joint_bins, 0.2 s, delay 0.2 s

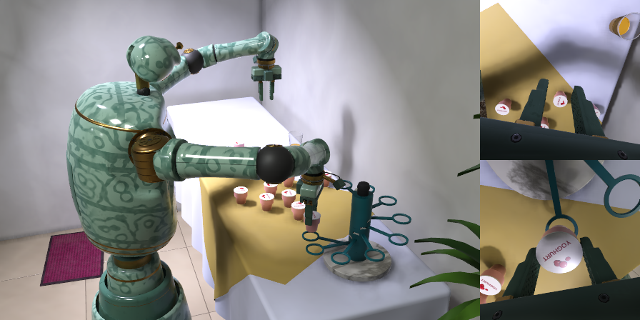R joints 108 39 -113 93 -110 86 -116, 534 -219 121, 0 -1 -100, -60 -80 1, 50. L joints 117 45 -97 62 142 -125 146, 595 382 306, 0 -1 -100, 100 -9 0, 30. Torso joints 273. Base. Camera -16 -1417 928, 24 87 -43, 96 -28 -2

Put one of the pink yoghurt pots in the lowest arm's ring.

121 129 128 128 126 121 130 112 128 128 128 128 128 128 128 70 128 128 128 128
